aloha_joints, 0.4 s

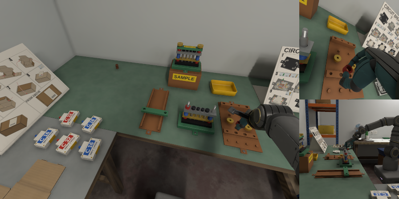R joints -13 -17 -25 127 -19 30 34, 432 -85 885, 11 15 -98, 86 -51 1, 8, tips 15 25 90, 15 52 92, 6 38 54. Torso joints 368. Base. Camera 19 178 1345, 71 17 -69, 23 -97 0
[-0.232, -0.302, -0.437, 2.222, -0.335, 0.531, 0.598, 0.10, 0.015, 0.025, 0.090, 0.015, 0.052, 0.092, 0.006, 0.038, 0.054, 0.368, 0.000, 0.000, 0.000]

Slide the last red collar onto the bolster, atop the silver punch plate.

[-0.490, -0.279, -0.560, 2.033, -0.078, 0.654, 0.182, 0.00, 0.015, 0.027, 0.089, 0.015, 0.047, 0.090, 0.006, 0.038, 0.054, 0.368, 0.000, 0.000, 0.000]
